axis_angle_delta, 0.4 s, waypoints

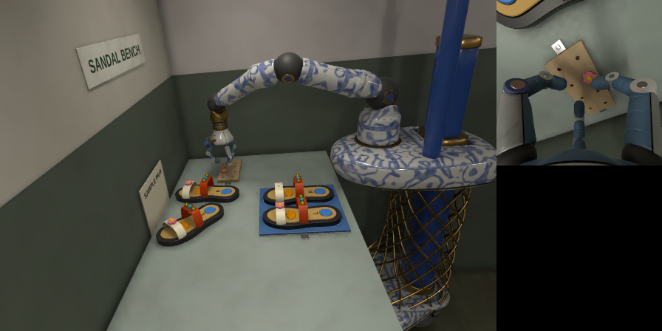R 639 -91 70, -1 0 -100, 47 -88 -1, 41, tips 0 -29 132, 25 14 133, -25 14 133. Base. Camera 447 1107 638, 7 -89 -44, -100 -4 -9

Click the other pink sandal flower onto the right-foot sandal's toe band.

position: 1.2 -1.8 -1.4; rotation: -0.27 -0.30 0.91 1.7; gripper: 4.1; thumb: 0.0 0.0 0.0; index: 0.0 0.0 0.0; middle: 0.0 0.0 0.0
base: 0.0 0.0 0.0
